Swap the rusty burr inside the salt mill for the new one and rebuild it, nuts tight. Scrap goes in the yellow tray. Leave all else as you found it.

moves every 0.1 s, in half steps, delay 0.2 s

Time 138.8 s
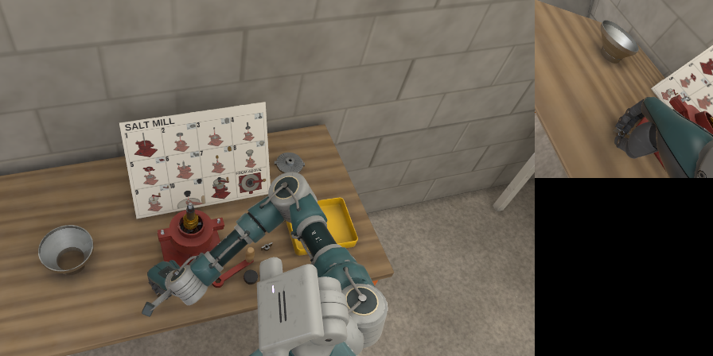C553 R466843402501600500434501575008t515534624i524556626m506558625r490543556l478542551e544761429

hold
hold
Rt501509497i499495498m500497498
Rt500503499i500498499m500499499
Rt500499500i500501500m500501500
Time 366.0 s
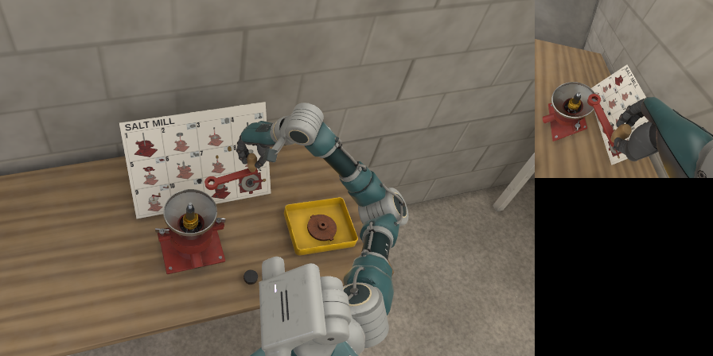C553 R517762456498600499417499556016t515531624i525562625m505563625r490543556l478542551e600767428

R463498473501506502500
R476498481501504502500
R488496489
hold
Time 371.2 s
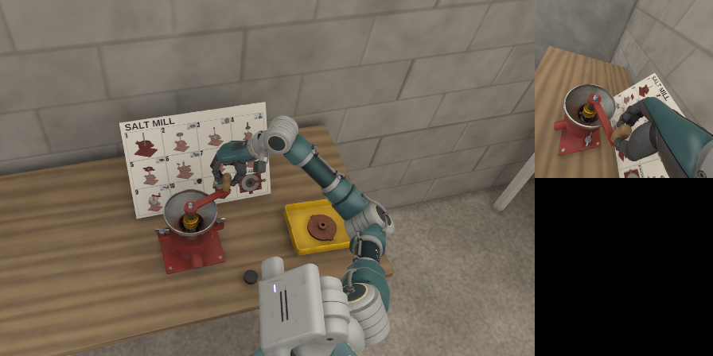C553 R504785458491599487405495530017t515530624i524561625m505562625r490543556l478542551e595779425

R499498498t500499500i500502500m500502500
Rt500499500i500503500m500503500
Rt500499500i500503500m500502500
Rt500493499i500509500m500508499r500499504l500499503
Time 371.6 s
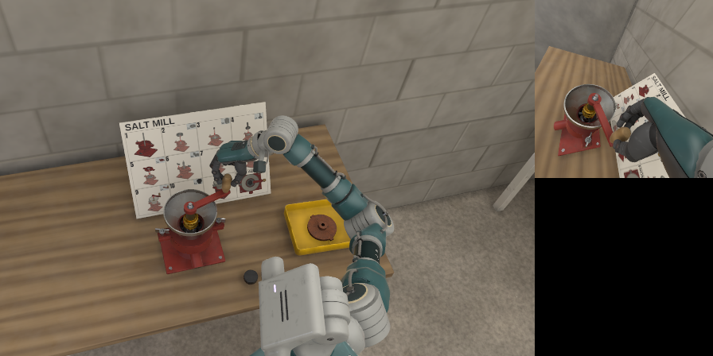C553 R504785458491599487405495530022t515527625i524563625m505565626r490543556l478542551e594779425

Rt500491500i500511500m500510500r500499503
Rm501508500r500498507l501498506
Rt501497500r500499504l501499504
Rr500500504l500500503
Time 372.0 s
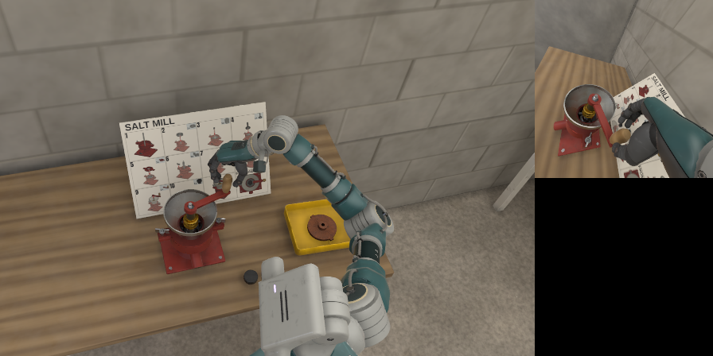C553 R504785458491599487405495530040t514519625i524574625m506574625r490541560l478540554e594779425

Rr500500502l500500502
R501488496r500500502
R501470496r500500502
R502448493500498500500t500495500i500505500m500505500r500500502l501500501
R505436483502494499500
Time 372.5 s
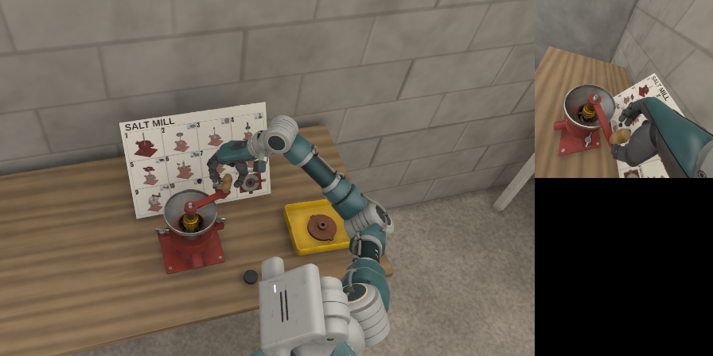C553 R504784458491599487405495530042t515519624i524575625m506575625r490541564l478540558e594778426

R515446465504488499500r500499501
R528470440506478498500l500499501
R535494424507472495500
R538506419507470495500
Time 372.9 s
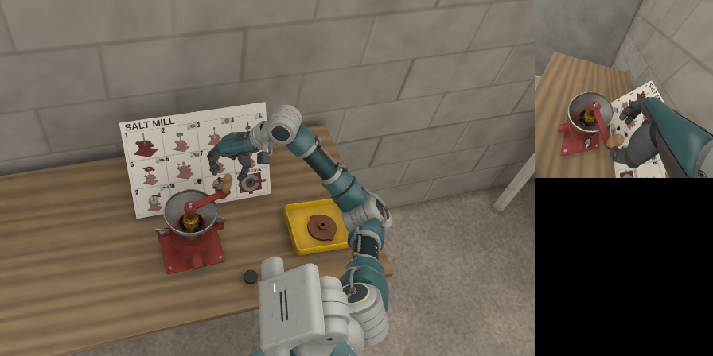C553 R506773453492599489403495524051t515514624i524580625m506580625r490540566l479540559e595774427

R536518422507470495500
R534540422507470495500
R531564430505474496500
R525584445504478499500
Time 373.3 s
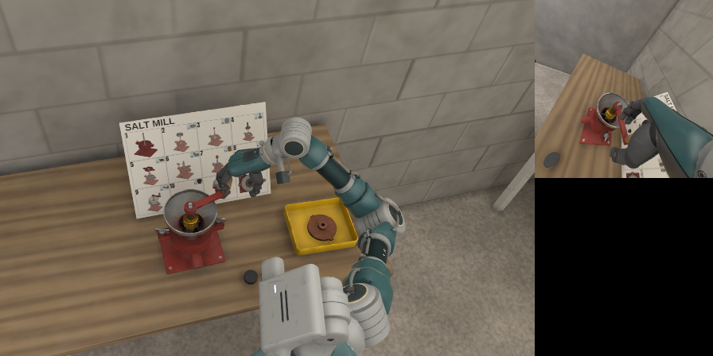C553 R513774439496600493400497505051t515514624i524580625m506580625r490540566l478539560e602775424

R519598457504484499500
R515604465504486499500
R512606466502488499500
R512604468502488499500
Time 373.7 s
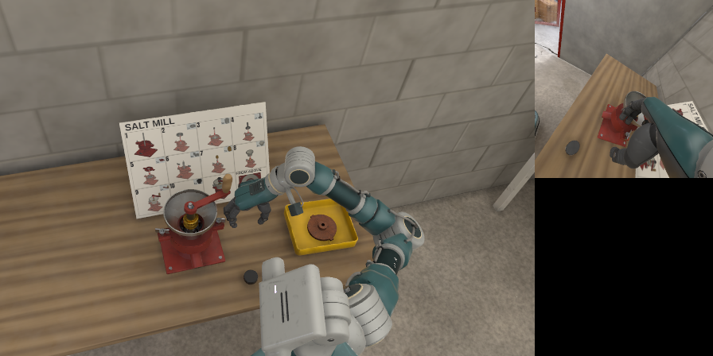C553 R519790428498600496401498489051t515514624i524580625m506580625r490540566l478539560e613779416

R514604468504488499500e532526457
R514604468504488499500
R515598469504490499500
R512588475504490499500
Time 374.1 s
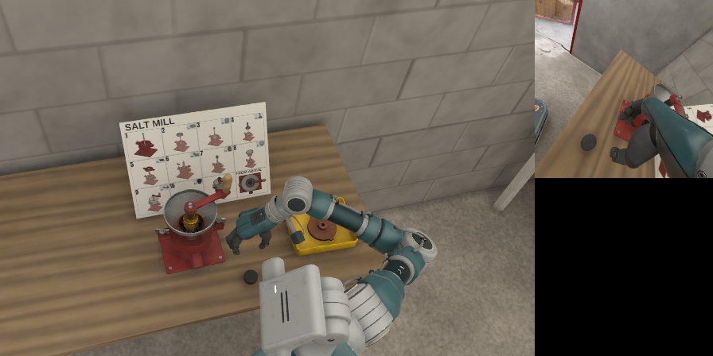C553 R522815421500600498402499479051t515514624i524580625m506580625r490540566l478539560e622786405

R508570480
R503548490
R501528496
hold
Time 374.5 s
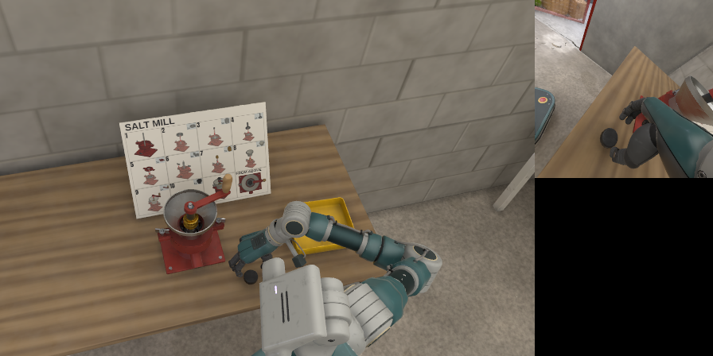C553 R525832417500600500403500474051t515514624i524580625m506580625r490540566l478539560e624789400

hold
hold
hold
hold
hold
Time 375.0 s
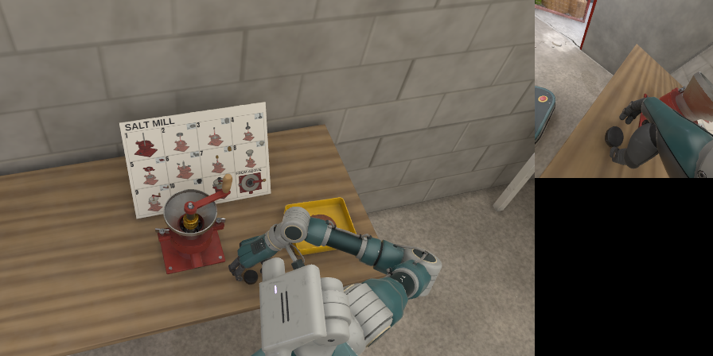C553 R525835417500600500403500474051t515514624i524580625m506580625r490540566l478539560e624790400

hold
R500514500500498500500
R502528499
R502532499
R499524498
hold
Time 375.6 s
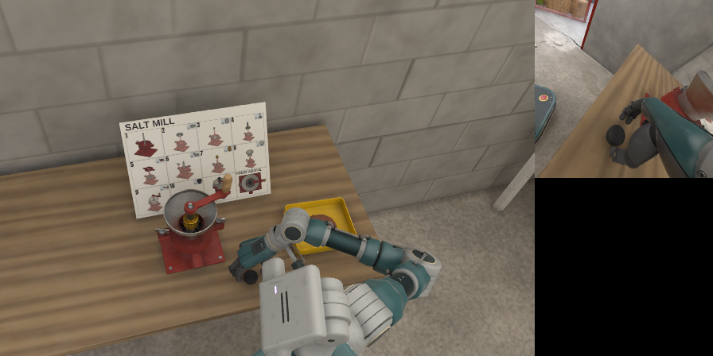C553 R525838417500600500404500473051t515514624i524580625m506580625r490540566l478539560e624791399

hold
R501500497
Rt500505500i500495500m500495500
hold
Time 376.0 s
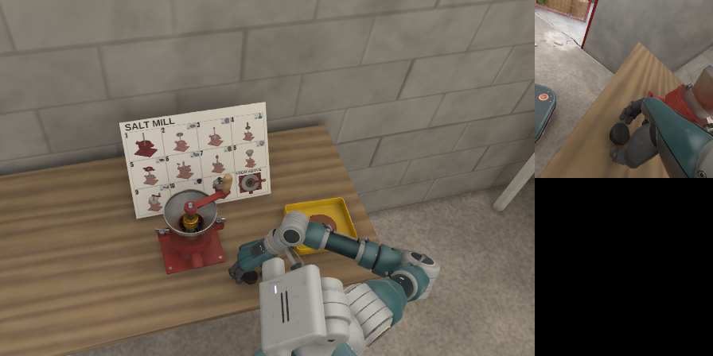C553 R525841417500600500404500473051t515514624i524580625m506580625r490540566l478539560e624792399

Rt500505500i500495500m500495500
Rt500504500i500495500m500495500
Rt500504500i500495500m500495500
Rt500504500i500495500m500495500
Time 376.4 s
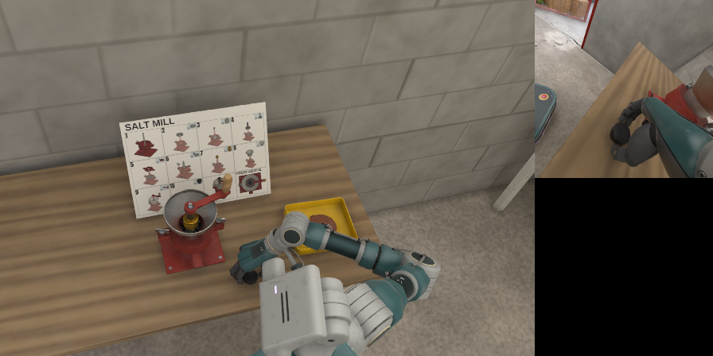C553 R525841417500600500404500473041t515519624i524575625m506575625r490540566l478539560e624792399

Rt500504500i500495500m500495500
Rt500499500i500494500m500499500
Rt500505499i499498499m500497499r500500499l500501499
Rt500512498i499496499m500495498r500500497l501501498
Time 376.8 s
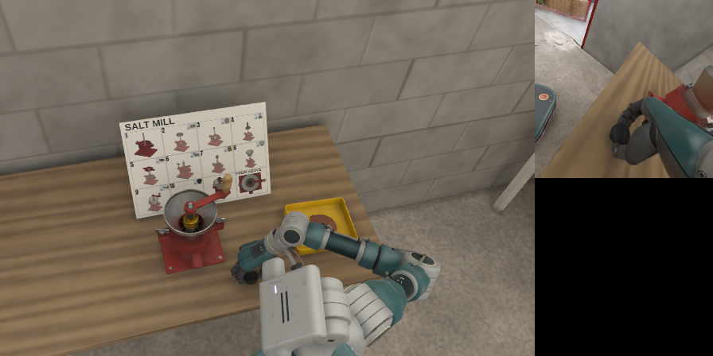C553 R525841417500600500404500473034t515521625i524570626m506570626r490540566l478539560e624792399

Rt501519496i499495498m500493497l501500497
Rt501517496i499493498r500500497l501501497
Rt501517496i499492498m499491497r500500497
Ri499491498r500500497l501500498
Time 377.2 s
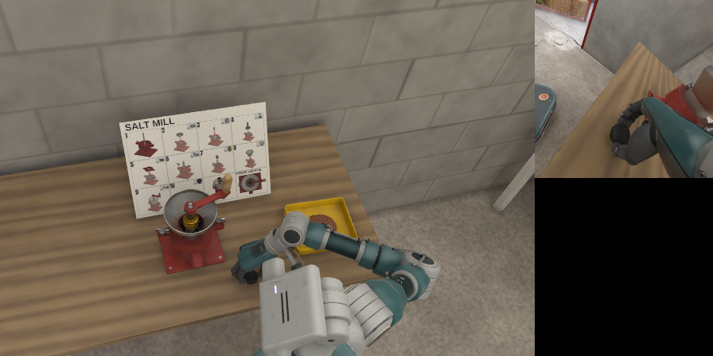C553 R525841417500600500404500473032t515523624i524569625m507570625r490540564l479539557e624792399

Rr500500497l500500498
hold
Rr500501497l500500498
R499488498
R497470499r500501498l500501498
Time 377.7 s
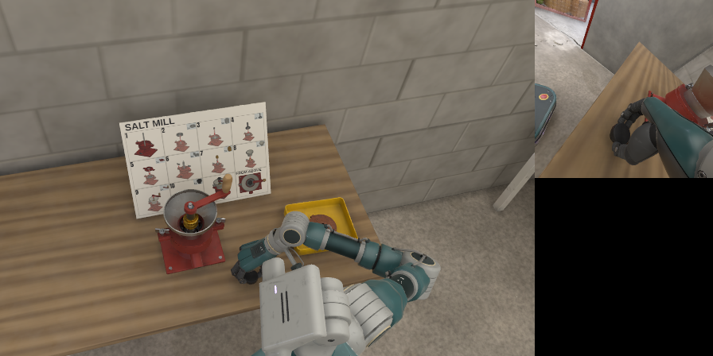C553 R525841417500600500404500473031t515523624i524569625m506569625r490540560l479540554e624792399

R492448503500504500500
R482428508500508500500
R473414514500510500500r500501499l500501499
R468406518500512500500
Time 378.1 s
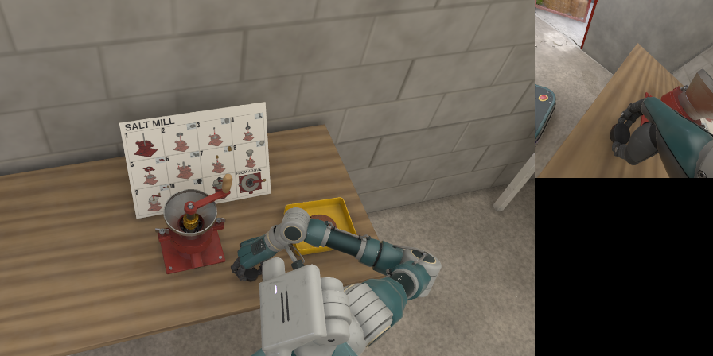C553 R524834418500600500403500475031t515523624i524569625m506569625r490541557l478541552e623789401

R467404520500514500500
R467404520500514500500r499501499
R467404520500514500500
R466404518500514500500
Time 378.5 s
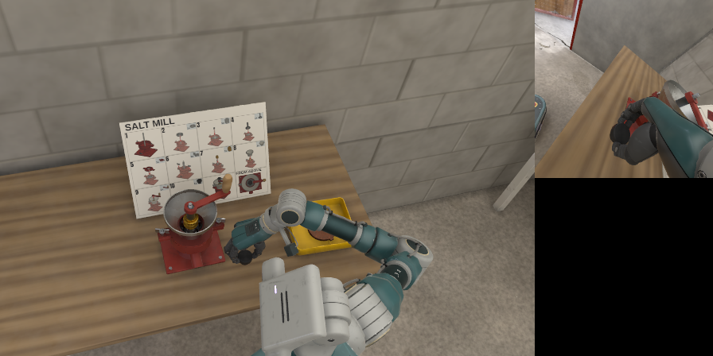C553 R519817421500600500402500483031t515523624i524569625m506569625r490542557l478542551e618788407

R465404521501514502500e439490543
R462406524501516502500
R453414529500520500500
R442424535500524500500
